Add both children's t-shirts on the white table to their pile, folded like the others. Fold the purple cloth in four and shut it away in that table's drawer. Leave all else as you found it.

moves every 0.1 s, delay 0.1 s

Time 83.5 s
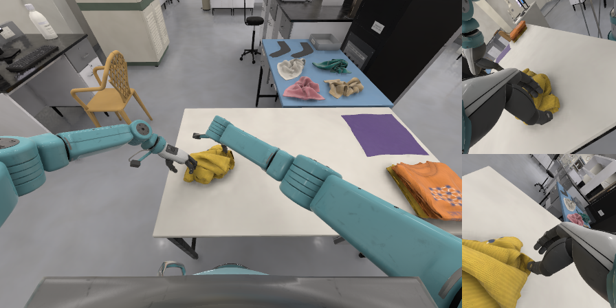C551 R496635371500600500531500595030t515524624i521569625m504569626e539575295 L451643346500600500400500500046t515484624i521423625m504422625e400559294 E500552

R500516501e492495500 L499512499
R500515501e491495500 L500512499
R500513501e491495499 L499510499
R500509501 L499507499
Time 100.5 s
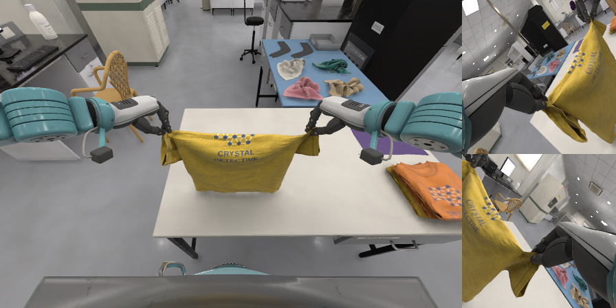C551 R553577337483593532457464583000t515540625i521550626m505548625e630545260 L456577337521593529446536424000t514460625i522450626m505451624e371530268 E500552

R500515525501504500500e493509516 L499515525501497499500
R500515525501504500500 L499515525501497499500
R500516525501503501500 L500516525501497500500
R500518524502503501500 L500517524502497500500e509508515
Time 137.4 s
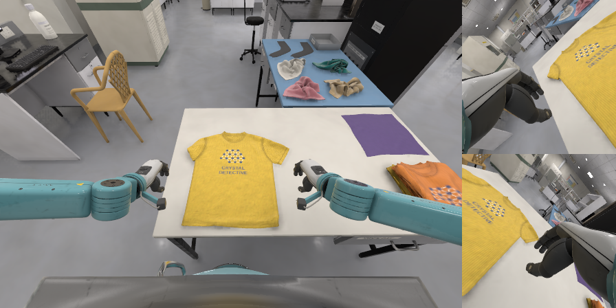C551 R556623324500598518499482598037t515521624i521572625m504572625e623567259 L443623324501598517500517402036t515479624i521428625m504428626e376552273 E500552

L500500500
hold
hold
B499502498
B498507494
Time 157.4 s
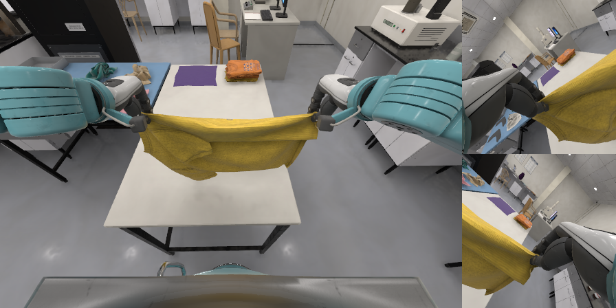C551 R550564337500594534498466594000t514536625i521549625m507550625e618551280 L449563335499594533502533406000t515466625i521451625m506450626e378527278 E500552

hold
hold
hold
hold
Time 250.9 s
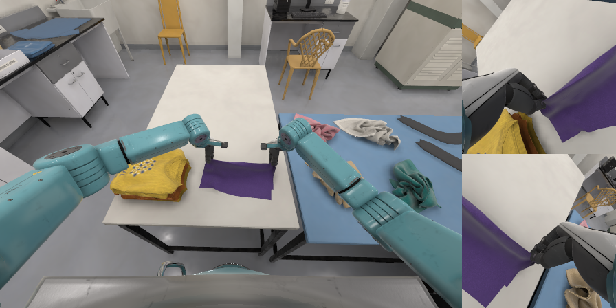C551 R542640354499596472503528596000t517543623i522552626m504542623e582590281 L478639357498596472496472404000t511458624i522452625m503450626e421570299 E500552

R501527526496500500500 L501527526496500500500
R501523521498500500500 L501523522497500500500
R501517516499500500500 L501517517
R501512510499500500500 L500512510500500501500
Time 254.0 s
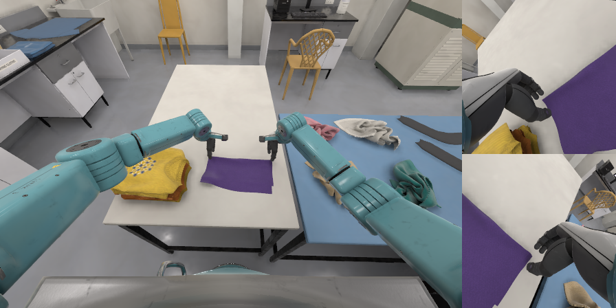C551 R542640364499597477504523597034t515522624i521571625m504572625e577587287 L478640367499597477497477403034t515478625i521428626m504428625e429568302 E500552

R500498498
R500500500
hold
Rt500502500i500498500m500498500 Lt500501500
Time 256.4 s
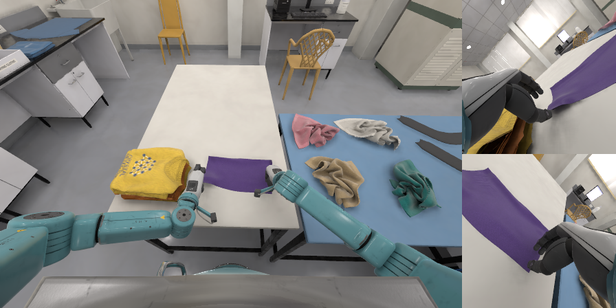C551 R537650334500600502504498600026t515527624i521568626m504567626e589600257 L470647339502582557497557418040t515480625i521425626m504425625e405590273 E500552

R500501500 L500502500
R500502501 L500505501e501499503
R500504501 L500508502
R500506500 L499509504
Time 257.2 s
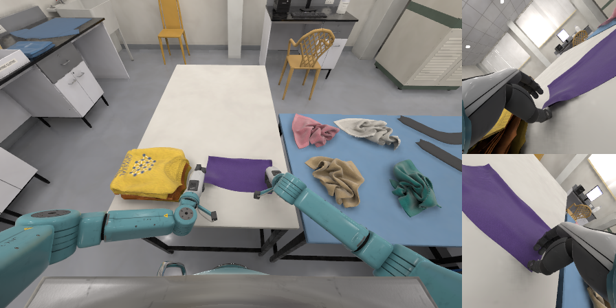C551 R537654334500600502504498600026t515527624i521568626m504567626e588601256 L470651342502582557497557418040t515480625i521425626m504425625e407591274 E500552

hold
hold
R500500500 L500500500
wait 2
Lt500493500i500506500m500505500
hold
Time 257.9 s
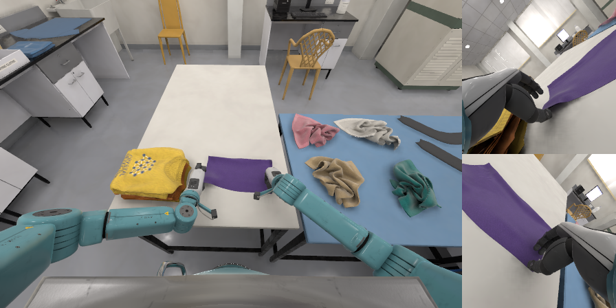C551 R537654334500600502504498600026t515527624i521568626m504567626e588601256 L470651343502582557497557418040t515480625i521425626m504425625e407591274 E500552

Lt500493500i500507500m500505500
Lt500494500i500507500m500505500
Lt500494500i500507500m500505500
Lt500495500i500507500m500505500
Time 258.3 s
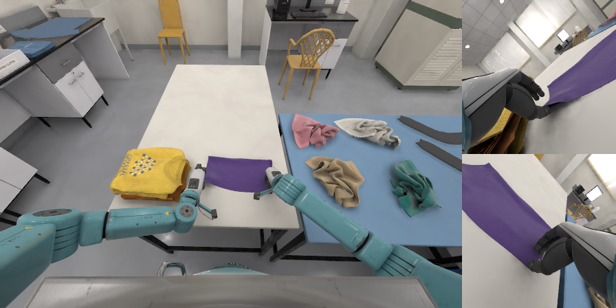C551 R537654334500600502504498600026t515527624i521568626m504567626e588601256 L470651343502582557497557418023t515472625i521434626m504432625e407591274 E500552

Lt500494500i500507500m500505500
Lt500494500i500507500m500505500
Lt500494500i500507500m500505500
Lt500494499i500507499m500506499
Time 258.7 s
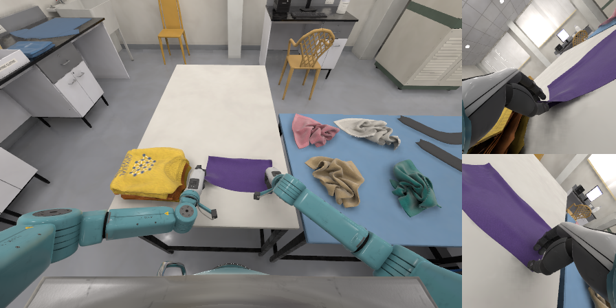C551 R537654334500600502504498600026t515527624i521568626m504567626e588601256 L470651343502582557497557418009t515465625i521443626m504438626e407591274 E500552

Lt500494500i500508499m500506500
Lt500494500i500507499m500505500
Lt500494500i500506499m500505500
Lt500492499m500506500
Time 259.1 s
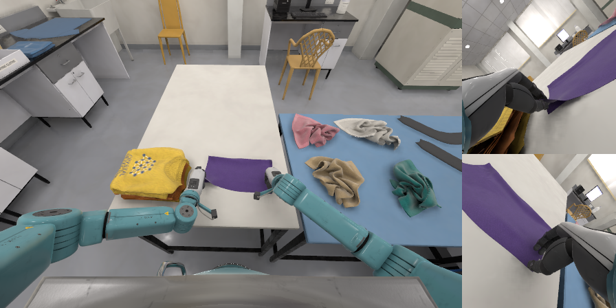C551 R537654334500600502504498600026t515527624i521568626m504567626e588601256 L470651343502582557497557418000t515461626i521448626m504445626e407591274 E500552

Lt500497499i500504499m500506500
Lm500506499
Lt501489496i499507498m500503498
Lt502475491i498515494m501506496
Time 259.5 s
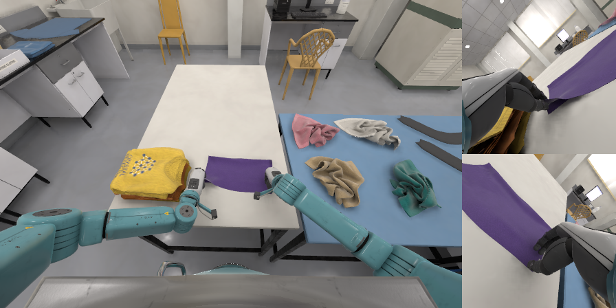C551 R537654334500600502504498600026t515527624i521568626m504567626e588601256 L470651343502582557497557418000t515462626i521449626m504450626e407591274 E500552

Lt504463483i497523489m501510494
Lt506461480i497525487m501510494
Lt507466482
Lt508466482
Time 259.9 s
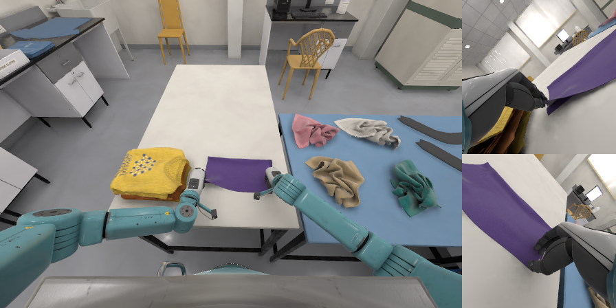C551 R537654334500600502504498600026t515527624i521568626m504567626e588601256 L470651343502582557497557418000t512454624i521453625m503451624e407591274 E500552

R500501500
R500503500
R500504500
R500504500
R500504500
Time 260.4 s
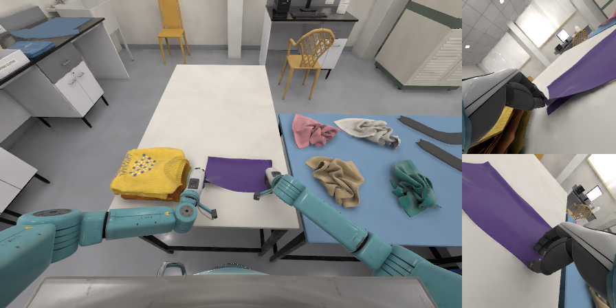C551 R537655334500600502504498600026t515527624i521568626m504567626e588601256 L470651343502582557497557418000t512454624i521453625m503451624e407591274 E500552

R500505500
hold
R501504499
Rt501500500
hold
R501504500500500500500
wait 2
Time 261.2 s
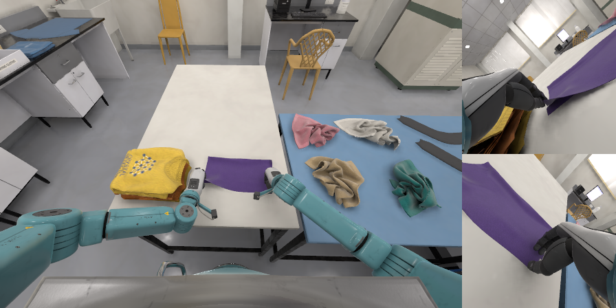C551 R537655335500600502504498600026t515526624i521567626m504567625e588601257 L470651343502582557497557418000t512454624i521453625m503451624e408591275 E500552

Rt501503500i500496500m500497500
R501503499t501505500i500494500m500495500
Ri500494500m500495500
Rt500504500i500494500m500495500
R500504499t500504500i500494500m500495500
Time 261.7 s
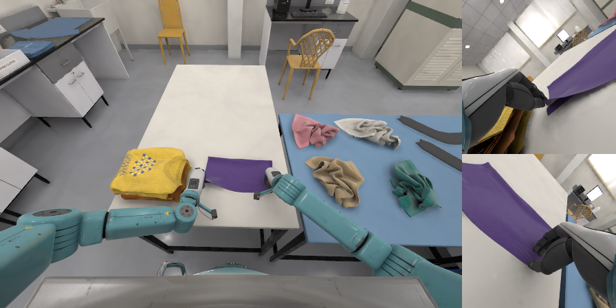C551 R537655335500600502504498600018t515529624i521563626m504563625e588601256 L470651343502582557497557418000t512454624i521453625m503451624e407591274 E500552

Rt500504500i500494500m500495500
R501504499t500505500i500493500m500495500
R501504499t500505500i500493500m500495500
Rt500507500i500492499m500495500
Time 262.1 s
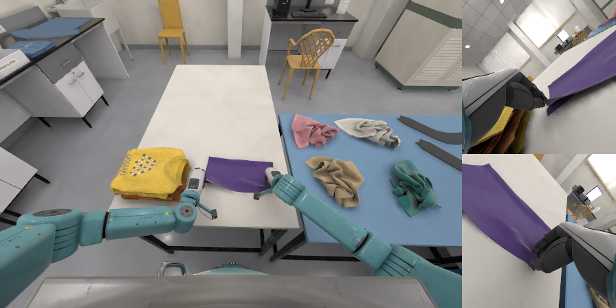C551 R537655335500600503504497600011t515531625i521557626m504557626e588601256 L470651343502582557497557418000t512454624i521453625m503451624e407591274 E500552

Rt500506500i500497499m500494500
Rt500506500i500499499m500494500
Rt500507499i500501499m500494499
Rt500507500i500503500m500496500
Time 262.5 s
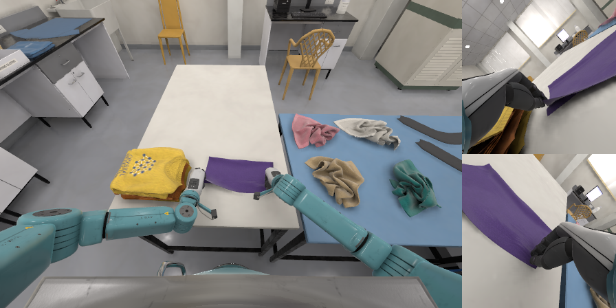C551 R537655335500600503504497600000t515538625i521550625m504550626e588601256 L470651343502582557497557418000t512454624i521453625m503451624e408591275 E500552

Rt501508499i500504500
Rt501510497i500494498m500497498
R501504499t503523490i499484493m501491495
Rt505534482i497477488m501488493
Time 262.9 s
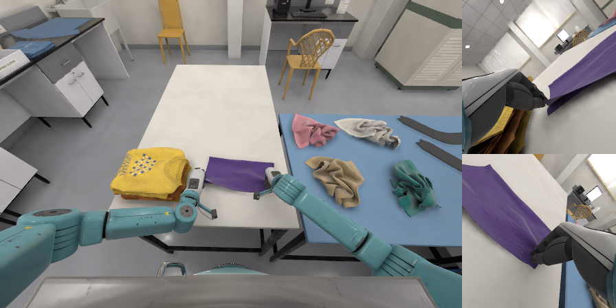C551 R537654335500600503504497600000t515540626i521550625m504548626e588601256 L470651343502582557497557418000t512454624i521453625m503451624e408591274 E500552

Rt506535481i497476487m501489494
R501503500
R501503500
R501504500
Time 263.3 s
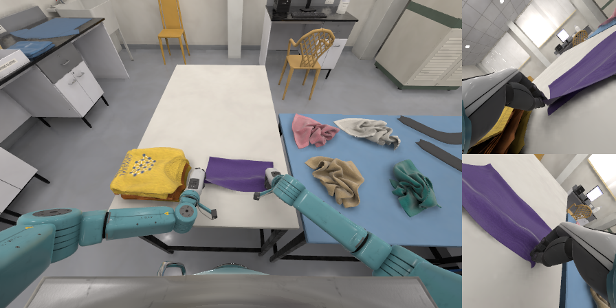C551 R537655335500600502504498600000t514544624i522548625m505545625e588601256 L470651343502582557497557418000t512454624i521453625m503451624e407591274 E500552

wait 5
R501503499
hold
hold
R501504500
hold
hold
hold
hold
R501499499 L501497502
R501493500501500500500 L502492503498500499500
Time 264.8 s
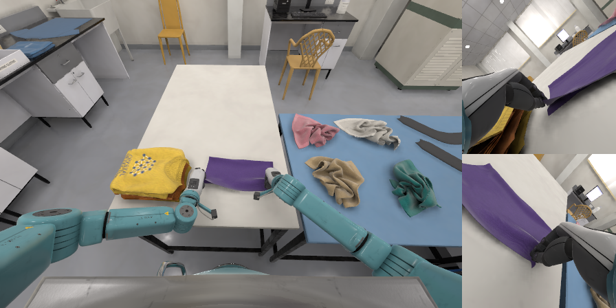C551 R537655335500600503504497600000t514545624i522548625m505545625e588601256 L470651343502582557497557418000t512454624i521453625m503451624e407591274 E500552

R502485503503500500500 L502487506496500500500
R502479506505500499500 L502485507494501500500
R502480511507500499500 L501486508494500500500
R502483514508500500500 L501489508495500500500
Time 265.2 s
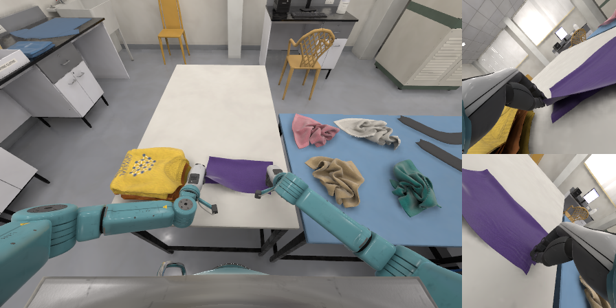C551 R538650336500600506504494600000t514545624i522548625m505545625e589601256 L471646345503585553496553415000t512454624i521453625m503451624e406588276 E500552

R502488514507500500500t501498501i499502501m499505501 L501493507496500500500
R501493511505500500500 L501496505
R501497507 L500498502499500500500
R500499502501500500500t501506498i499496499m500501500 Le500497504
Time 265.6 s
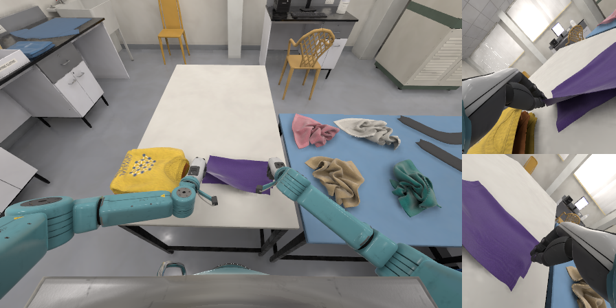C551 R539644341501599516504484599000t515542625i521550626m504548625e589600257 L471643347503588548496548412000t512454624i521453625m503451624e405586279 E500552

R500500500t501508497m500499499
Rt502506498m500499499
Rt501504499i500498499
Rt501502499i500499499m501500500
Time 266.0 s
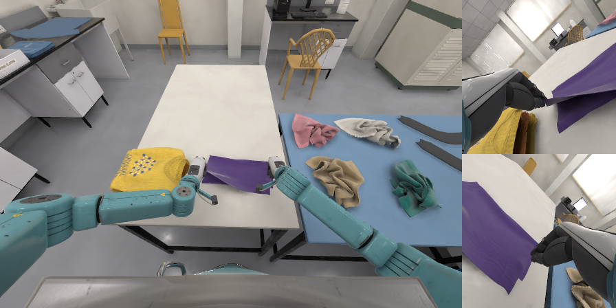C551 R539644342501599517504483599000t514543624i521551626m504550625e589600257 L471643347503588548496548412000t512454624i521453625m503451624e405585280 E500552

Rt501502499m501500500
Ri500498499 L500501499
Rt501504498i500497499m500499499
hold
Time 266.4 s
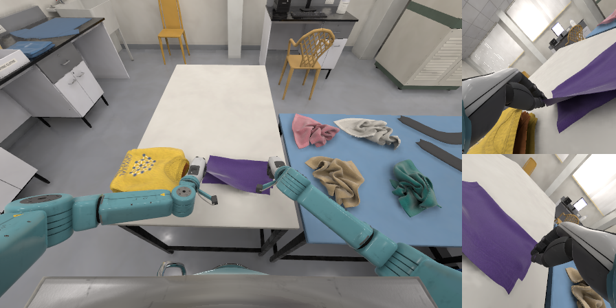C551 R539644342501599517504483599000t514542624i521551625m505550625e589600257 L471643347503588548496548412000t512454624i521453625m503451624e405585279 E500552

Rt501504499
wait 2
R495499497502498500500t501501499i500500499m500501500
R489497494505496500500t500492500i501509501m499510501
R482496490508493501500t500481501i500516502m500515501
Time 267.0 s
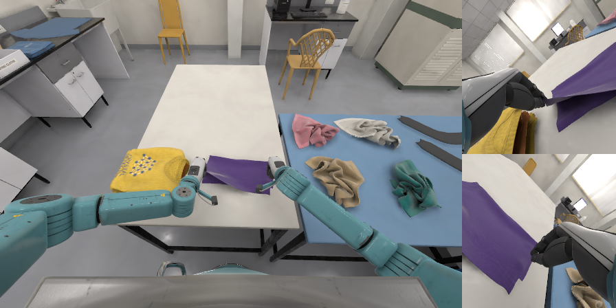C551 R538644342501598518503482598000t514542624i522551625m505550625e589600257 L471643347503588548496548412000t512454624i521453625m503451624e405585279 E500552

R477496488509491501500t500479500i500519500m500517500
R475497487510490501500i499515499m500514500e500503489
R474498487511490501500i499508499e499503489
R474500487511490501500
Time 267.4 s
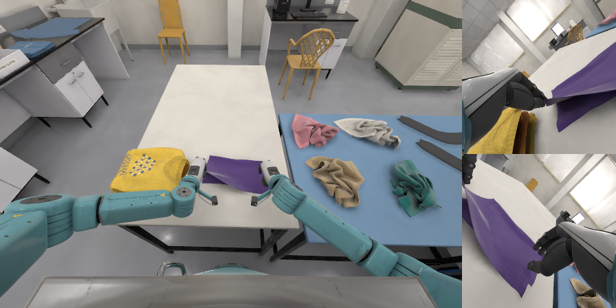C551 R529642338497595530492470595030t514523624i522570626m504568625e589602252 L471643347503588548496548412000t512454624i521453625m503451624e405585279 E500552

R473501488510490502500
R472504488509490502500t501500501i500499500
R473506488509491502500
R474509489510492503500
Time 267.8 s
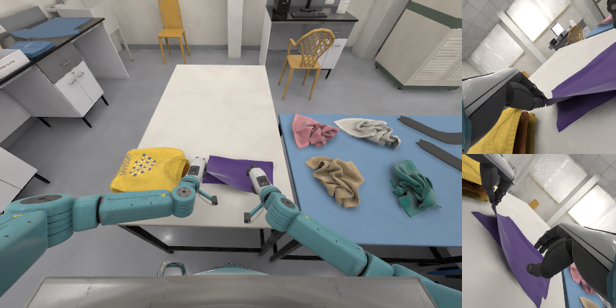C551 R518642333490590543479456587037t514520624i521573626m504572625e586604247 L471643347503588548496548412000t512454624i521453625m503451624e405585279 E500552

R475512491509492503500
R481517496507492503500
R488520502505493502500e489503497
R492516512503496501500e489502508
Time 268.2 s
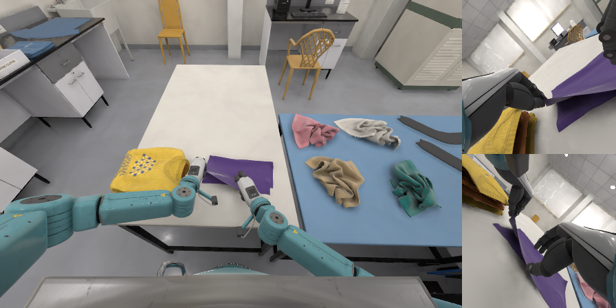C551 R507647330481583552471445578036t515521625i521572626m504572625e580607242 L471643347503588548496548412000t512454624i521453625m503451624e405585279 E500552

R493508522
R495503523
R496501518
R498500509
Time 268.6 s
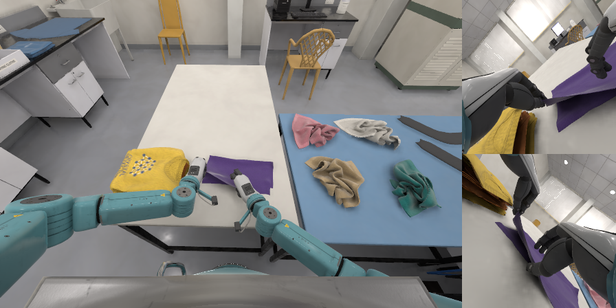C551 R504651337478582553469442576036t515521625i521572626m504572625e575607247 L471643347503588548496548412000t512454624i521453625m503451624e405585279 E500552

R500500504
R500500500500499500500
hold
R500500500
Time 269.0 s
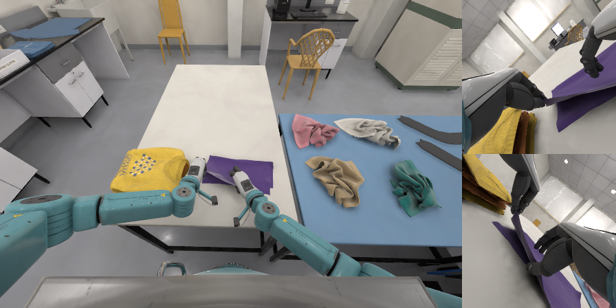C551 R504651339478582553469443576035t515522625i521572626m504572625e575607249 L471643347503588548496548412000t512454624i521453625m503451624e405585279 E500552

R501500500500501500500
R505500500500502500500t499499499
R509499499500504500500
R515499499500506500500
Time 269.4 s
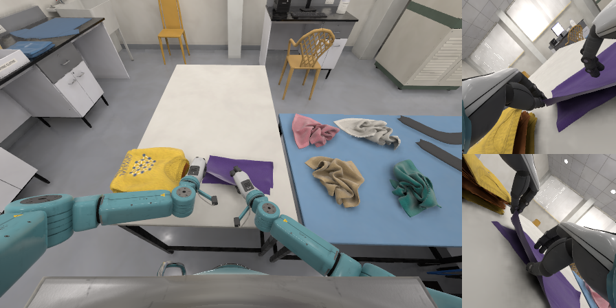C551 R504651339478582553469443576036t515521625i521572626m504572625e575607248 L471643347503588548496548412000t512454624i521453625m503451624e405585279 E500552

R519498499500508500500
R521498499500508500500t500500501
R522499499500509500500
R522499499500509500500
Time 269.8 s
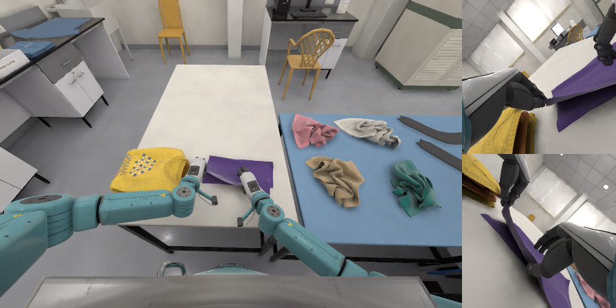C551 R513650339485582555478443579036t515521624i521572626m504572625e577608243 L471643347503588548496548412000t512454624i521453625m503451624e405585279 E500552

R521500498500509500500e504500491
R521500498501509499500e504499492
R521500499501509500500
R521500499500509500500
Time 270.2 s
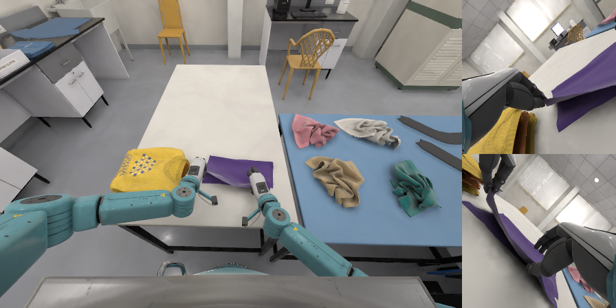C551 R522650338492582557489442581036t515521625i521572626m504572625e578608239 L471643347503588548496548412000t512454624i521453625m503451624e405585279 E500552

R520500498500508500500 L500501500
R516500499500507500500
R511500499500505500500
R505500499
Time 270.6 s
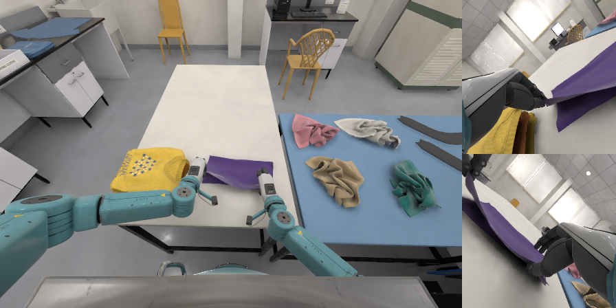C551 R530651338498582558497442582036t515521625i521572626m504572625e579608237 L471643347503588548496548412000t512454624i521453625m503451624e405585279 E500552

R502500500
hold
hold
R501500500500501500500t500502500i500499500m500499500
R504500499500503500500t500506500i500494500m500495500
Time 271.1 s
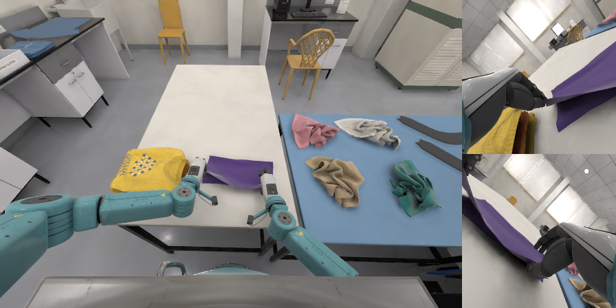C551 R531650338499582558499442582036t515521625i521572626m504572625e579608236 L471643347503588548496548412000t512454624i521453625m503451624e405585279 E500552

R507500498499505499500
R505500498499504499500t500506500i500494500m500495500
R502500499500502500500t500506500i500494500m500495500
Rt500505500i500494500m500495500
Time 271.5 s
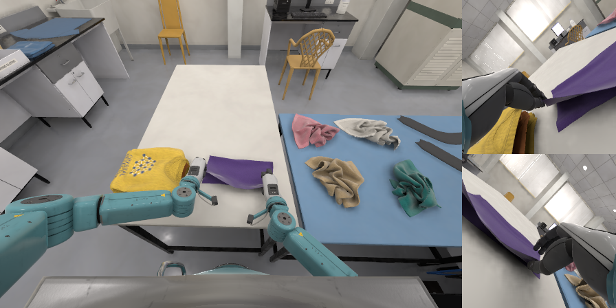C551 R533650337503582557503443582025t515526625i521566626m504567625e578608235 L471643347503588548496548412000t512454624i521453625m503451624e405585279 E500552

Rt500505500i500494500m500495500
Rt500505500i500494500m500495500
Rt500506500i500494500m500495500
Rt500506500i500493500m500495500
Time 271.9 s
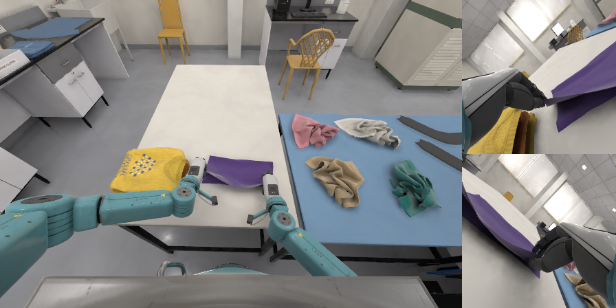C551 R533650337502582557503443582013t515533625i521559626m504561625e577608235 L471643347503588548496548412000t512454624i521453625m503451624e405585279 E500552

Rt500506500i500493500m500495500
Rt500506500i500493499m500495500
Rt500506500i500493498m500494500
Rt500507499m500494499
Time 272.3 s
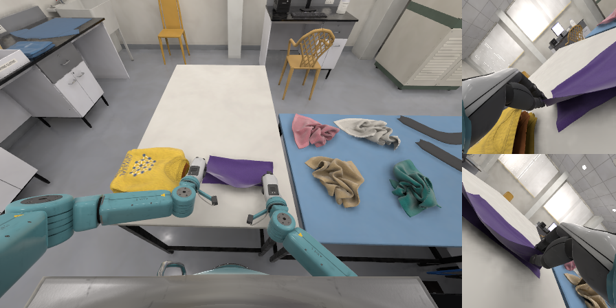C551 R533650337502582557503443582000t515539625i521552626m504555626e577608235 L471643347503588548496548412000t512454624i521453625m503451624e405585279 E500552

Rt500508499m500494500
Rt500505498i499497499m500499499
Rt502518493i498488495m500495497
Rt504530486i497480491m501491494
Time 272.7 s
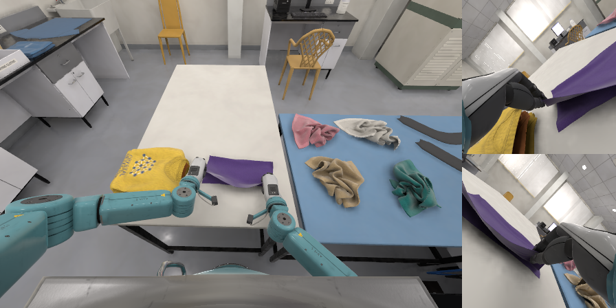C551 R533650337502582557503443582000t514540626i522552626m504551626e577608235 L471643347503588548496548412000t512454624i521453625m503451624e405585279 E500552

Rt505539480i497474487m501487493
hold
Rt506537481
hold
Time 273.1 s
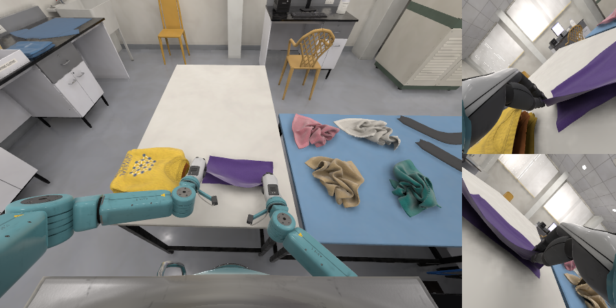C551 R533650337502582557503443582000t514542625i521550626m506551625e578608235 L471643347503588548496548412000t512454624i521453625m503451624e405585279 E500552

Rm499488493
hold
R501498502 L500498501
R501494505499500500500 L500496504
R502487510498500500500 L500493507
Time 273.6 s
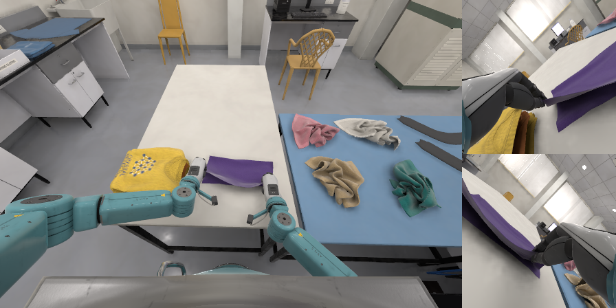C551 R533650337503582557503443582000t514542625i521550626m505551625e578608235 L471643347503588548496548412000t512454624i521453625m503451624e405585279 E500552

R502482514496500500500 L500490510499499500500
R503479516496501501500 L500488512
R503478517496500501500 L501487513
R502481515497500500500 L501489510
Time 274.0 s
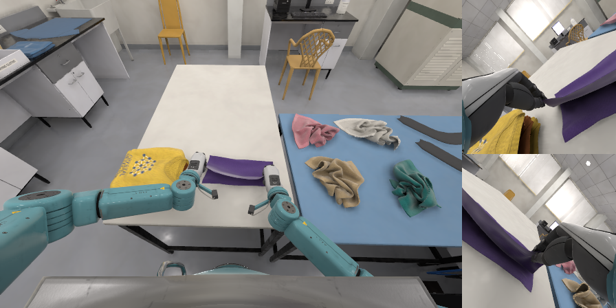C551 R534644342502584554504446584000t514542625i521550626m505551625e579607240 L471639351502588547497547412000t512454624i521452625m503451624e405583281 E500552

R502485511497500500500 L500491508
R501491506 L500494505
R500495503
R500499501
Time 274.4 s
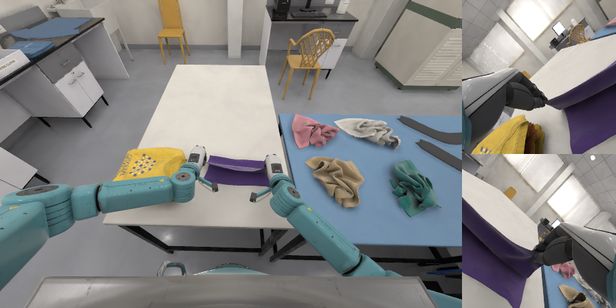C551 R535637347502587550504450586000t514542625i521550626m505551625e581606245 L471636355502588547497547412000t512454624i521452625m503451624e405582283 E500552

L500500500
hold
R500499501 L500500501
R501495506498500500500 L500496506499500500500
R502490512497500500500e504496517 L500492512498500500500
